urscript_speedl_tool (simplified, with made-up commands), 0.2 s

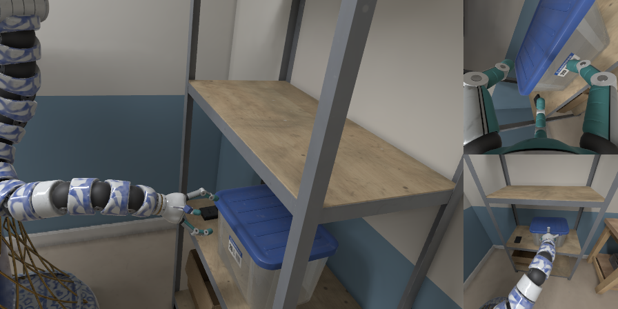R 0 668 945, 84 38 39, -34 93 -16, 94, tips 0 -56 147, 47 28 147, -47 28 147. Camera 972, 5 44 90, 99 -11 0

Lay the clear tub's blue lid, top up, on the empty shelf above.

speedl(in_tool([0.001, 0.014, 0.055, 0.09, 0.00, 0.01]), a=5)
rq_move(86)
set_thumb([0.000, 0.000, 0.000])
set_index([0.000, 0.000, 0.000])
set_middle([0.000, 0.000, 0.000])
